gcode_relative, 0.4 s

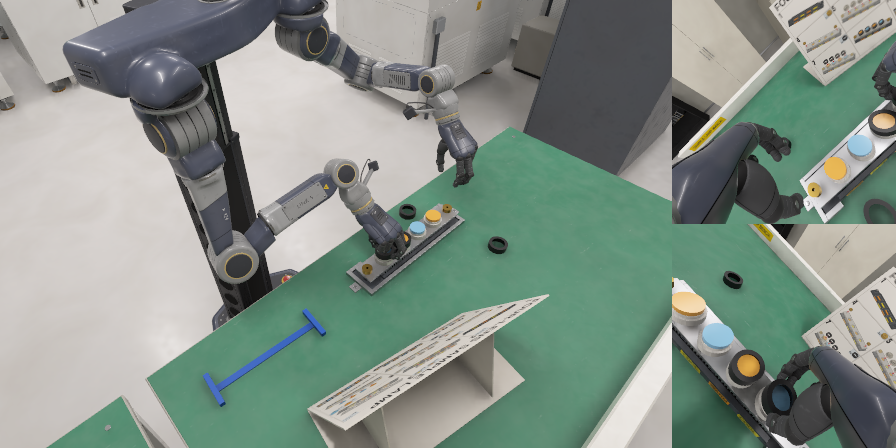R 400 20 70, 0 1 -100, 100 -9 0, 41, tips 15 20 124, 23 75 125, 6 76 125, -10 42 56, -22 41 51. L 480 243 172, -1 0 -100, -86 50 1, 51, tips 15 -14 124, 24 -80 125, 6 -80 125, -10 -40 66, -21 -39 60. Base. Camera 653 -660 906, -35 60 -72, 88 47 -3

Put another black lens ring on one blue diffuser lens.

T1 G91 G1 X1.3 Y0.4 Z-4.7 A0.0 B0.0 C0.0 S26.1
